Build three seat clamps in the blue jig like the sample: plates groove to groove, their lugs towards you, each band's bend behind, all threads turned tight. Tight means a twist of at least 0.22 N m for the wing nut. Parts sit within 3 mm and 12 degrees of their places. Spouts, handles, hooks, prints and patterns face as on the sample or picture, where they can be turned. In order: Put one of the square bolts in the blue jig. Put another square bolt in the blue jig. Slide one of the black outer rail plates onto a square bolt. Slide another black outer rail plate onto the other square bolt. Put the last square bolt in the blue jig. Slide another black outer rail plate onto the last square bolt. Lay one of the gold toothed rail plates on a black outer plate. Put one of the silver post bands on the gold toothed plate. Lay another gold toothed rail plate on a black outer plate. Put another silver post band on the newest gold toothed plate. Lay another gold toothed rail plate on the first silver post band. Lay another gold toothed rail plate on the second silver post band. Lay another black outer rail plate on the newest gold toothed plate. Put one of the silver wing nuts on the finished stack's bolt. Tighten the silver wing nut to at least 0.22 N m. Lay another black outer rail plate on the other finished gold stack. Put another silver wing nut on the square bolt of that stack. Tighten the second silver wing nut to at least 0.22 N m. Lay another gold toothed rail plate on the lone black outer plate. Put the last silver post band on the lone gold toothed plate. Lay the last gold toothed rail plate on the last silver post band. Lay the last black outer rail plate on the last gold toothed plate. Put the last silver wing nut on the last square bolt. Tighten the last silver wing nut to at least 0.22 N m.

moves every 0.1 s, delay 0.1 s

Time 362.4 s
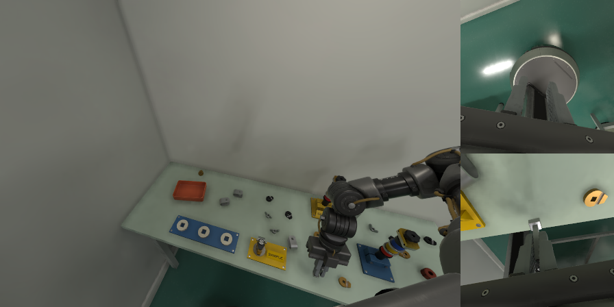C543 R574670288491593464597500477008e629571312 L430685248500600500574500567030e422636171

R490440503500518500500
R481447506499518500500
R465465513499517500500
R451485518499517500500e471492533
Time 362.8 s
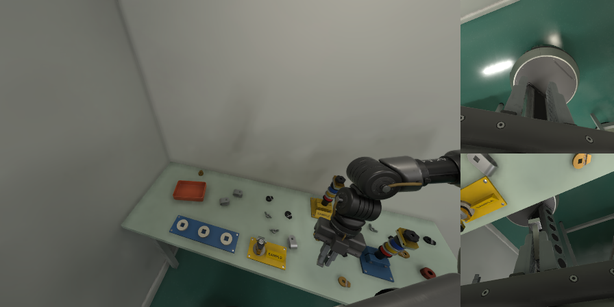C542 R568645291482593468587501451008e637558306 L429685248500600500574500567030e422636172

R441501522499518500500
R437510523500520500500
R437513522500520501500
R437513522500520501500
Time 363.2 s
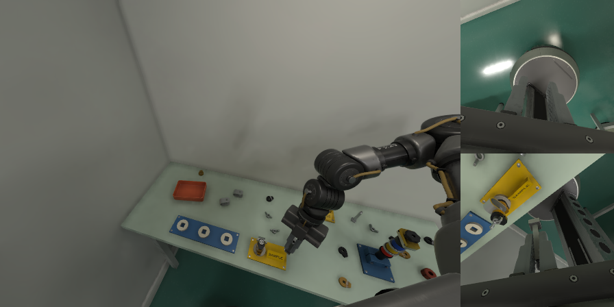C543 R543646299474593473570499429008e620558322 L430685248500600500574500567030e422636171

R438513523500520501500e448513527
R436514524501520501500
R436514524501520500500
R438513523500520500500
